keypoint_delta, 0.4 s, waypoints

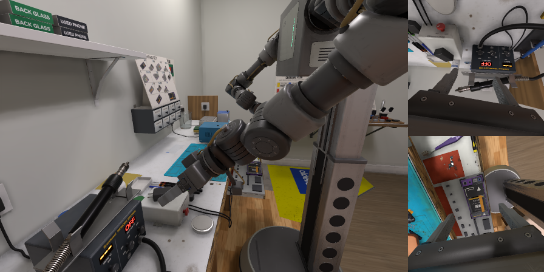R 276 378 980, 0 100 0, 97 0 -24, 100. L -83 269 399, -73 66 17, -34 -13 -93, 79. Base. Camera 528, -1 30 95, 100 3 0

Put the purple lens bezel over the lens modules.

done
